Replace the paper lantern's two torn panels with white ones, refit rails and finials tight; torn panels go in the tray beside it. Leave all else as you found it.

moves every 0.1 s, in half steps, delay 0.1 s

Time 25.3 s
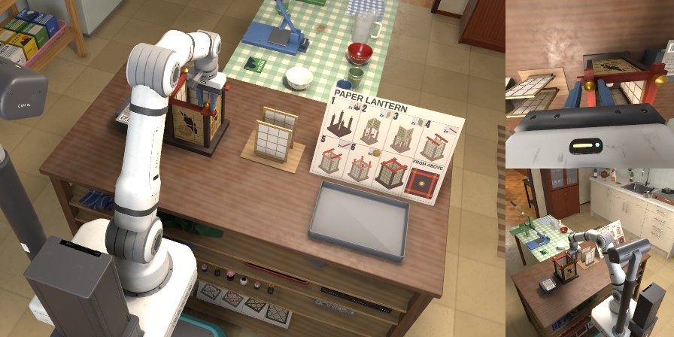C550 R479768539500600500411500545030e456668458

R500500500500628500500
R500500500500626500500
R500500500500626500500
R500500500502626501500
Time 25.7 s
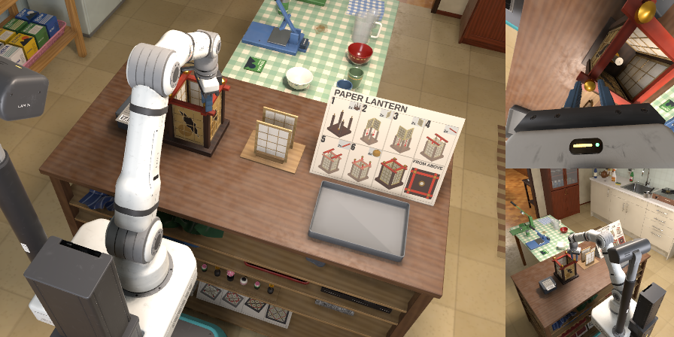C550 R479768540500600500478500598030e456668458

R500500500502624501500
R501498498500604500500
R500500500500576500469
R500500500500518500500
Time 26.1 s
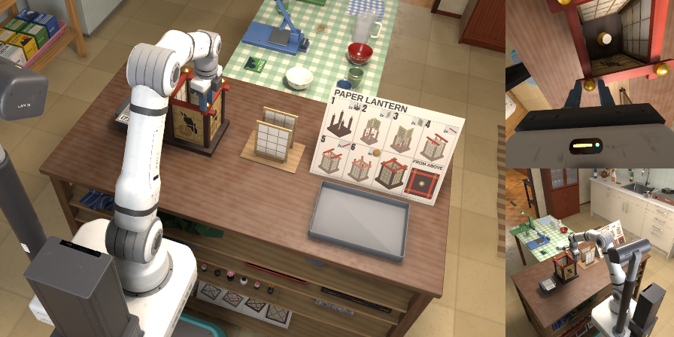C550 R480768539500600500554500584030e456668458

R498500499500462500500
R500498500500414500500
R500500500500388500500
R500500500500376500500
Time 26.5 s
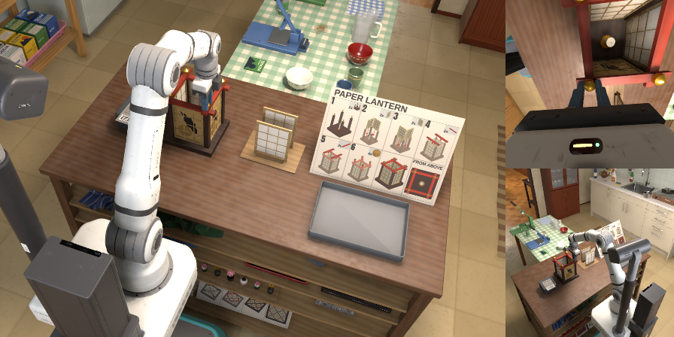C550 R479768540500600500525500597020e456668458

R500500500500372500500
R500500500500372500500
R500500500500374500500
R500500500500374500500
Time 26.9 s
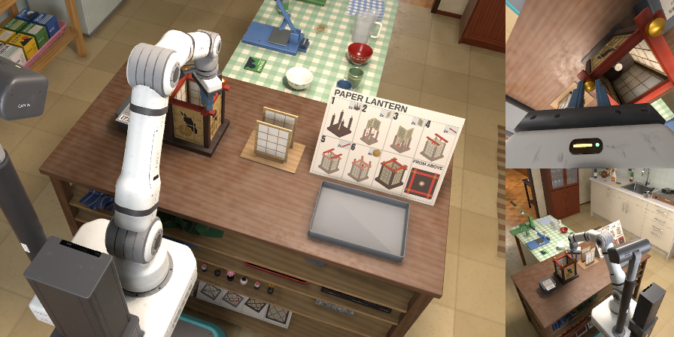C550 R479768540500600500441500581020e456668458

R501500498500374500500
R501500498500372500500
R501500498500372500500
R501500498500374500500
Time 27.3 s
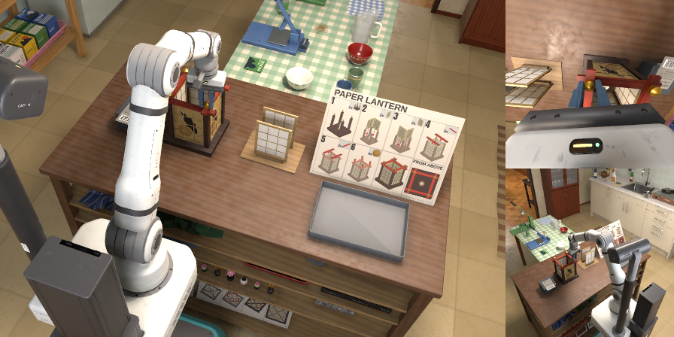C550 R479768540500600500400500505020e456668458

R501500498500374500500
R501500498501374498500
R501500498501372498500
R501500498500372500500
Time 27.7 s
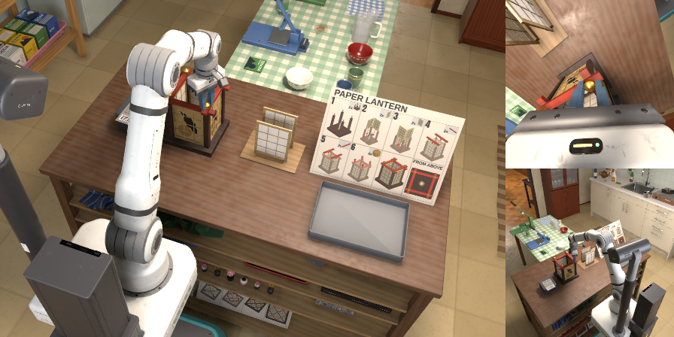C550 R479768540500600500433500426020e456668458

R501500498500374500500
R501500498501374498500
R501500498501374498500
R501500498500372500500
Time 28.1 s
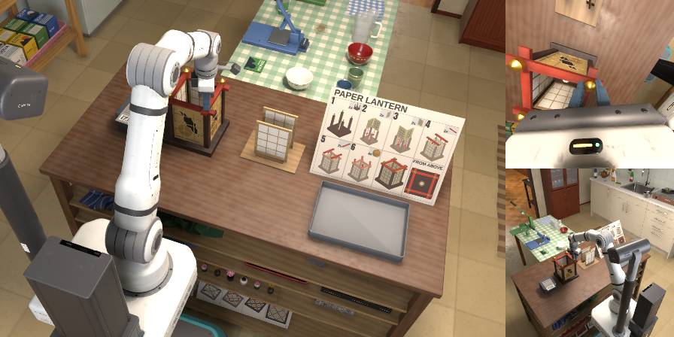C550 R479768540500600500515500401020e456668458

R501500498500376500500
R500500500500396500500
R500500500500420500500
R500500500500454500500
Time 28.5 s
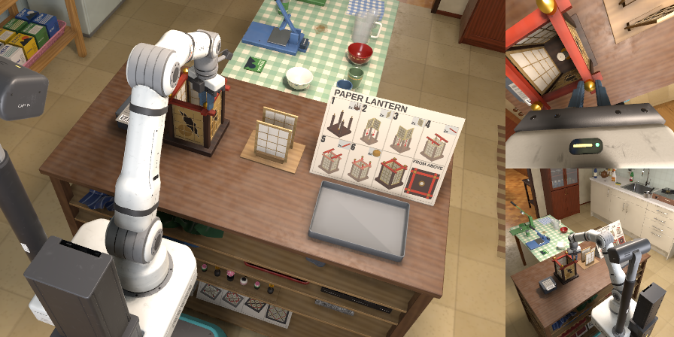C550 R479768539500600500581500441020e456668458

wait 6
R500502500
hold
hold
R500502500500526500511
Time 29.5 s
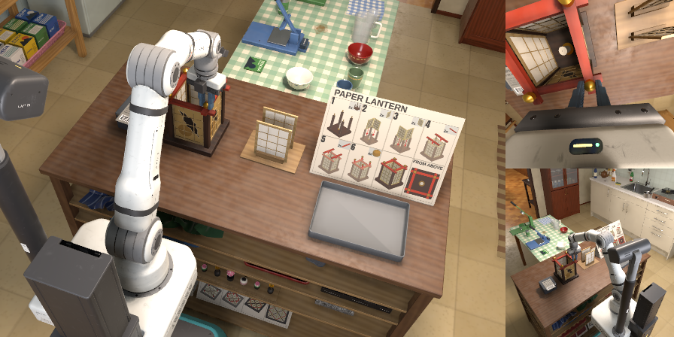C550 R479768539500600500588500452020e456668458

R500502500500558500500
R500502500500592500500
R500502500500614500500
R500500500500624500500
